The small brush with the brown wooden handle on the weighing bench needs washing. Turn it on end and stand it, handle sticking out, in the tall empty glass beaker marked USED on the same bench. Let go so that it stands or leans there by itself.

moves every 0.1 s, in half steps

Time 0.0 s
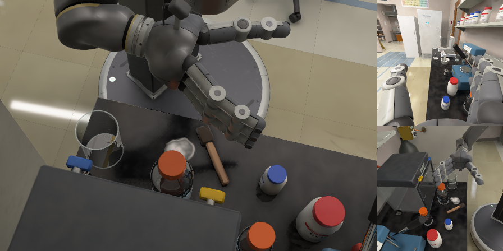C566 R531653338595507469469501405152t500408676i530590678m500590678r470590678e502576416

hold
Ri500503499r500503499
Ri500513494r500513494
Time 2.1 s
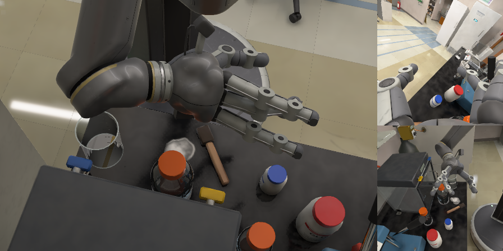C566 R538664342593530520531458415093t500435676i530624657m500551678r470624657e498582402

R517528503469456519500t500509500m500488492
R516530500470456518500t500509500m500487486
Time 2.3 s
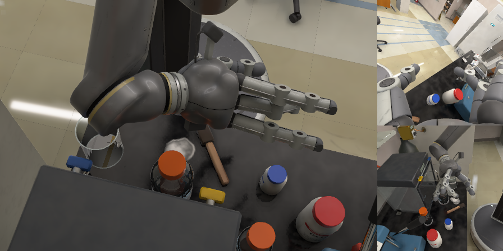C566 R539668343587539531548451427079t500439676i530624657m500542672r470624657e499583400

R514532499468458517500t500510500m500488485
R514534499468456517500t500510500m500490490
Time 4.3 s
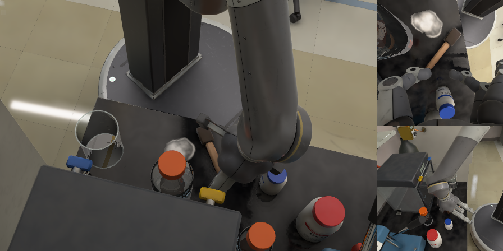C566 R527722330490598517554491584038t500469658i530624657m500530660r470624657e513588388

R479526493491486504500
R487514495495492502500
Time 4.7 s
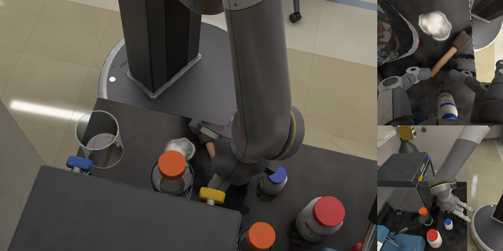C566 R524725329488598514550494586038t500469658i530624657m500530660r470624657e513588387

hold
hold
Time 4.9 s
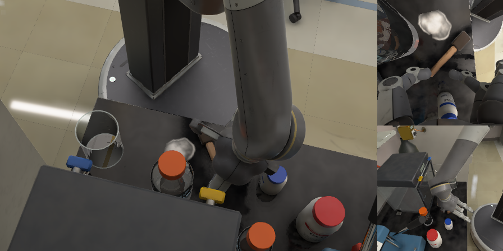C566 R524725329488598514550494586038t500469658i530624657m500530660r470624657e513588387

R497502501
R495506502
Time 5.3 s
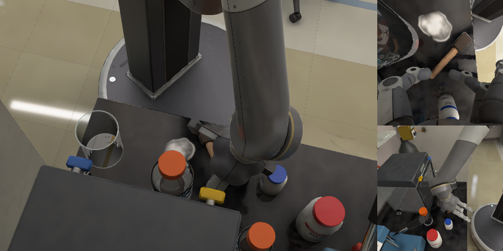C566 R523726329488598513551495586037t500469657i530624657m500530660r470624657e513588387

R496510503
R500500500t500499501
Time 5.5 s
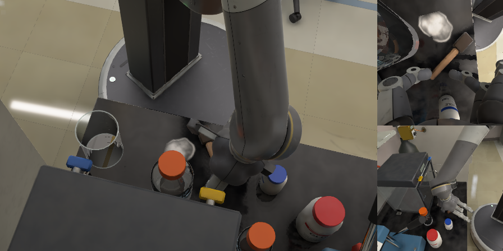C566 R523727329487598513551495586037t500470656i530624657m500530660r470624657e513588387

R502496501
hold
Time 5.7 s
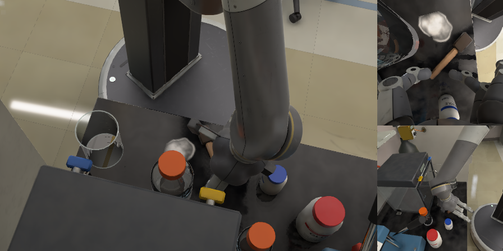C566 R523726329487598513551495586038t500469658i530624657m500530660r470624657e513588387

hold
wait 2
R500502500
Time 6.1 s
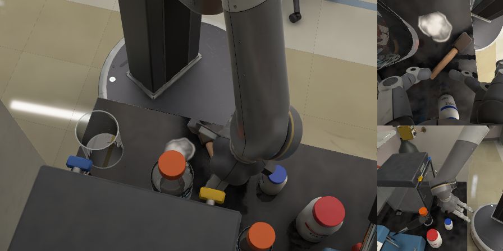C566 R523726329488598514551495586038t500469658i530624657m500530660r470624657e513588387

R498506499501502498500
R498508499
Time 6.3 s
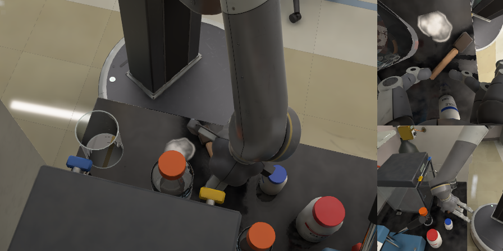C566 R523727329488598514551494586038t500469658i530624657m500530660r470624657e513589386

R498510499
R498510499
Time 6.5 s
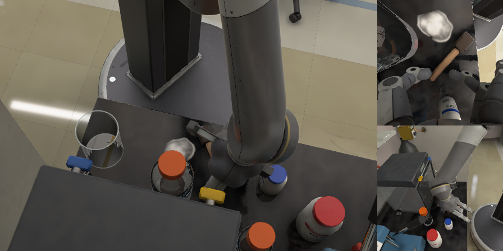C566 R523728329488598514551494586038t500469658i530624657m500530660r470624657e513589386

R498510499
R498510499
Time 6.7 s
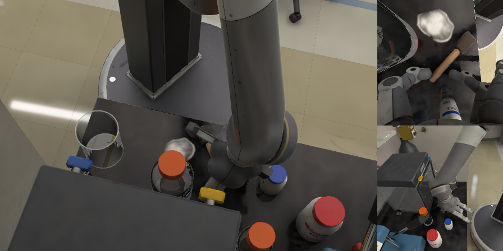C566 R523729329488598514551494586038t500469658i530624657m500530660r470624657e512590385

R500510500
R502512501
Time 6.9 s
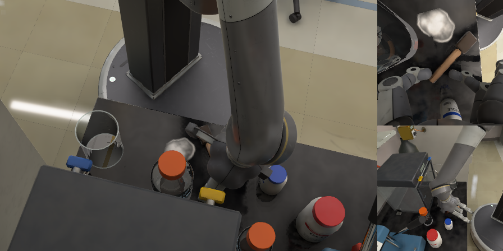C566 R523730328488598514552494586037t500469657i530624657m500530660r470624657e512590385

R500500500
hold
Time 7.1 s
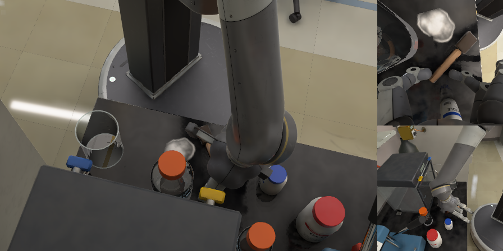C566 R523730328488598514551494586038t500469658i530624657m500530660r470624657e513590385

hold
hold
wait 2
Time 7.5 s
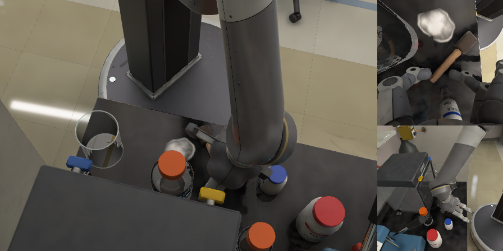C566 R523730328488598514551494586038t500469658i530624657m500530660r470624657e512590385

R505500503499504497500t500502501m500497500
R511500504496506495500t500501500i500499502m500498499r500499502
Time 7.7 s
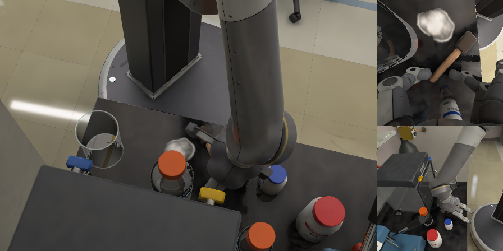C566 R523730328489598514552494585038t500469658i530624657m500530660r470624657e512590385

R519500503493510492500i500496504m500498499r500496504
R524498502492514489500t500501499i500495505m500499499r500495505
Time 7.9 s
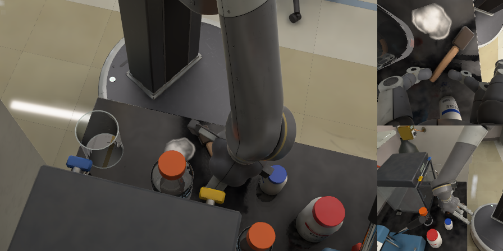C566 R525730329492599511555495583035t500470658i530623658m500528659r470623658e512589386

R524498502491514488500i500494505m500499500r500494505
R520498504489514487500t500501500i500497502r500497502
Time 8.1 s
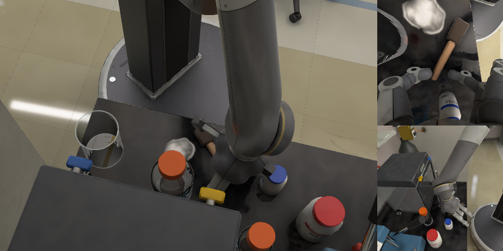C566 R527729329496599509559495581034t500470657i530621660m500527659r470621660e511588388

R516500504491510491500i500504496r500504496
R510500503494506494500i500503498m500499500r500503498
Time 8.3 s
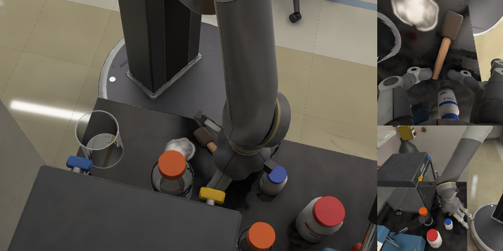C566 R530729330501600505563495577033t500470657i530619661m500527659r470619661e510587390

R504500500497504496500i500505496r500505496
Rt500501500i500499501m500499500r500499501
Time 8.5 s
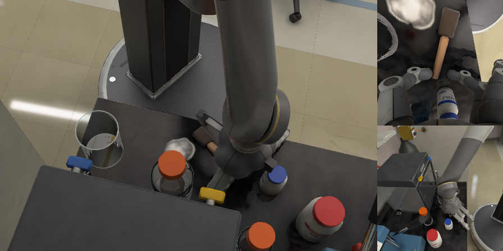C566 R531729330502600504564496577033t500470658i530622659m500526659r470622659e510586390

R500500500i500502498m500500501r500502498
hold
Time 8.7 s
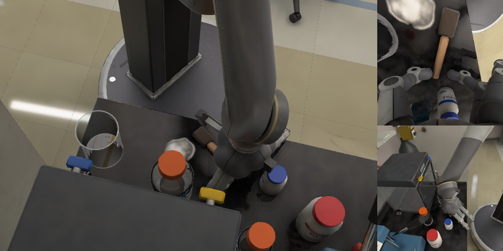C566 R531729330503600504564495576032t500471658i530622659m500526659r470622659e510586390

hold
R499502497
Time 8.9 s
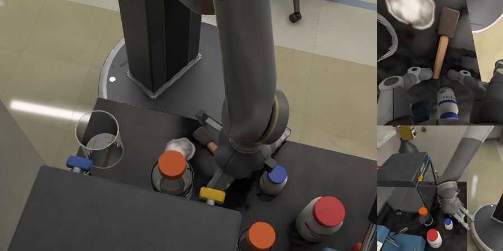C566 R531729330503600504564495576032t500471658i530624657m500526660r470624657e510586390

R498504495500502500500
R498504492500504500500
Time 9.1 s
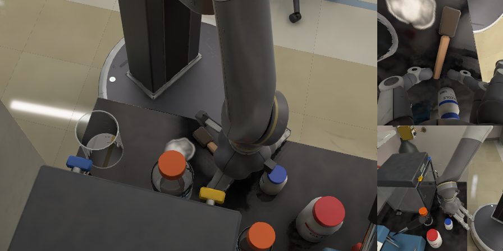C566 R530730329503600504565495576032t500471658i530624657m500526660r470624657e510587390

R498502492500504500500
R498502495
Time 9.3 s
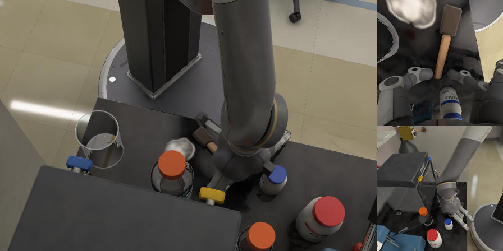C566 R530730328503600504566495575031t500472657i530624657m500526660r470624657e510587389

Rt500499501
hold
hold
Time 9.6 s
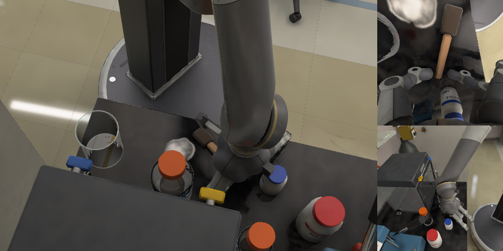C566 R530730328503600504566495575031t500472657i530624657m500526660r470624657e510587389

Rt500504501m500495500
hold
